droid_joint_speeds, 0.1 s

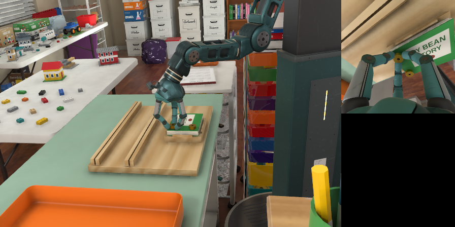R joints -105 19 77 -8 -57 -168, -31 468 842, 0 0 -100, 8 -100 0, 20, tips 0 -18 152, 16 9 153, -15 9 153. Torso joints 755. Base. Camera -1093 686 1340, 90 -18 -39, -23 -97 -8

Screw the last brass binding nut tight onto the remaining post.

[0.00, 0.00, 0.00, 0.00, 0.00, 0.00, 0.97, 0.000, 0.012, -0.001, 0.000, 0.000, 0.000, 0.000, 0.000, 0.000, 0.000, 0.000, 0.000, 0.00]
